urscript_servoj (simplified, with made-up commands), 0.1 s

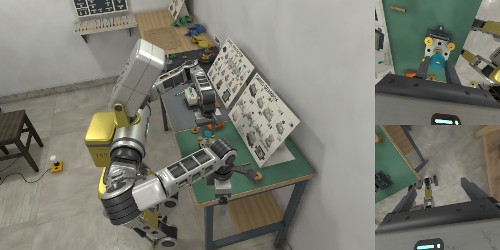R joints -19 128 34 105 -53 89 -147, 380 -309 292, 0 0 -100, 0 -100 0, 110. L joints 97 37 -85 117 -80 96 4, 363 104 176, 0 0 -100, -97 -23 0, 37. Torso joints 386. Base. Camera 309 -805 1055, -3 74 -67, 100 0 -5
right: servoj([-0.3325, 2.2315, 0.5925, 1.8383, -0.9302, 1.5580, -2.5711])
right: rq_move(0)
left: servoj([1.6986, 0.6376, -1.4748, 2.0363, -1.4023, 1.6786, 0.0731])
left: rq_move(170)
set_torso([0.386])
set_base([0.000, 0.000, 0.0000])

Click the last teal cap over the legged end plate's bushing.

left: servoj([1.6831, 0.6333, -1.4856, 2.0367, -1.4227, 1.6647, 0.0744])
left: rq_move(193)
set_base([0.000, 0.000, -0.0005])
